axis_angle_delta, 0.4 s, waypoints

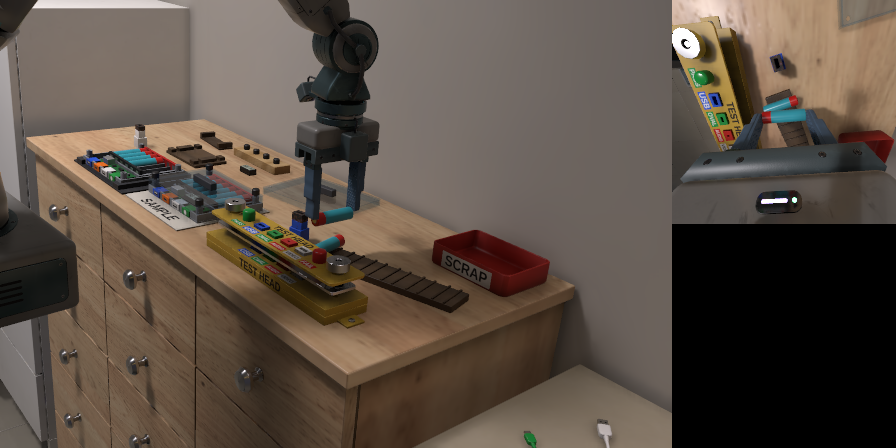R 509 -209 980, 0 0 -100, 100 -7 0, 63. Base. Camera -175 -923 1336, 65 67 -36, 74 -67 7

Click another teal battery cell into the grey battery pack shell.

position: -0.7 9.9 0.1; rotation: 0.00 0.01 -1.00 38.5; gripper: 5.3
base: 0.0 0.0 0.0
